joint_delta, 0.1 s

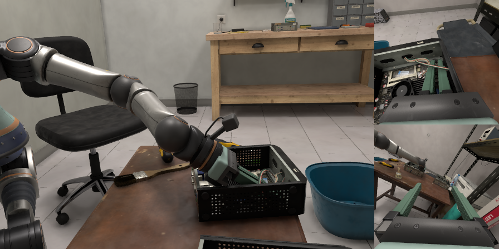R joints 17 9 -17 137 -124 66 -38, 392 19 223, 44 89 -7, 84 -39 38, 80. L joints 54 57 -54 62 -163 63 78, 570 656 30, 41 73 -55, 88 -48 1, 7. Torso joints 22. Camera 1021 307 358, -89 35 -31, 38 92 -5

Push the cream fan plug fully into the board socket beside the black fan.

R504498498498497503503500 L498496496489512493488493 T499
